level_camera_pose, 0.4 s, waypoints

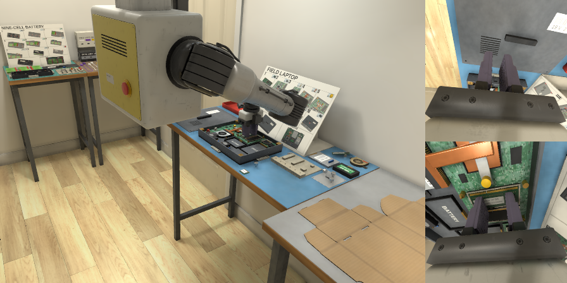R 179 584 1301, 1 100 -1, 83 0 55, 30. L -76 500 1506, 0 100 0, 83 0 55, 15. Base. Camera 624, 1 44 90, 100 -3 0
R545646575501600499583500555030 L481625627500600500583500555015 B500500500

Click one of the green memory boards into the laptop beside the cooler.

R545640575501600498584500555030
